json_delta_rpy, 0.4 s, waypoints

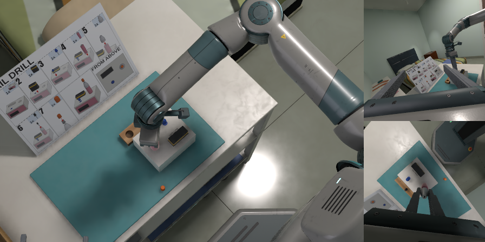R 557 37 174, 0 0 -100, -62 78 0, 26. L 489 414 388, 70 -71 -7, -70 -68 -21, 128. Camera 178 327 1721, 22 -23 -95, -72 -70 1

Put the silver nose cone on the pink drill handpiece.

{"right": {"position": {"x": -0.5, "y": 0.9, "z": -5.4}, "rotation": {"roll": 0.1, "pitch": 0.1, "yaw": 0.4}, "grip": 0.00}, "left": {"position": {"x": 0.1, "y": 0.1, "z": -0.1}, "rotation": {"roll": 0.1, "pitch": -0.1, "yaw": 0.0}}}
